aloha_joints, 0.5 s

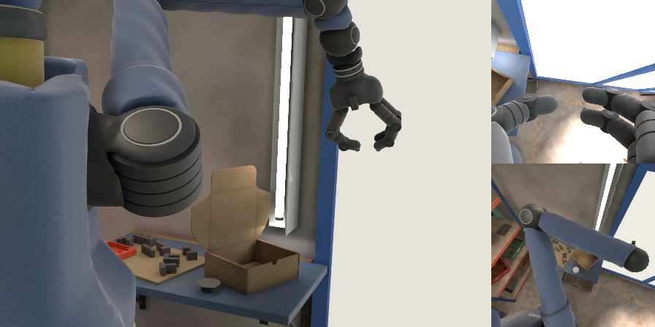R joints 123 -16 77 134 75 8 -111, 482 -636 360, 35 -36 -87, -33 -91 25, 29, tips 0 -31 159, 15 21 160, -15 21 160. Torso joints 520. Base. Camera -716 -380 516, 99 1 -17, 2 -100 3
[2.155, -0.283, 1.339, 2.334, 1.315, 0.145, -1.931, 0.19, 0.000, -0.031, 0.159, 0.015, 0.021, 0.160, -0.015, 0.021, 0.160, 0.520, 0.000, 0.000, 0.000]

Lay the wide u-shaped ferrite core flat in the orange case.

[2.154, -0.282, 1.340, 2.333, 1.315, 0.146, -1.931, 0.11, 0.000, -0.020, 0.159, 0.015, 0.019, 0.160, -0.015, 0.019, 0.160, 0.520, 0.000, 0.000, 0.000]
